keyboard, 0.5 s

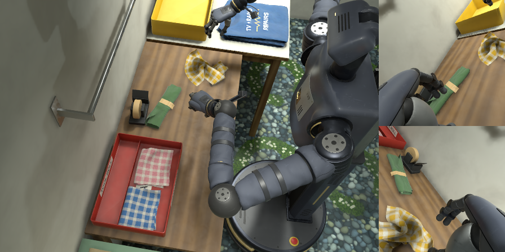R 154 1135 1226, -20 98 -6, -92 -21 -32, 46, tips 15 16 125, 24 77 126, 7 77 125, -10 40 66, -21 39 60. L 84 1138 821, -7 98 21, 62 21 -76, 51, tips 15 -14 124, 24 -80 126, 6 -80 125, -10 -40 66, -21 -39 59. Base. Camera 2099, 3 84 54, 100 -3 0

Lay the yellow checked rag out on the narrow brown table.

R> a9 f6 w9 e11 l2
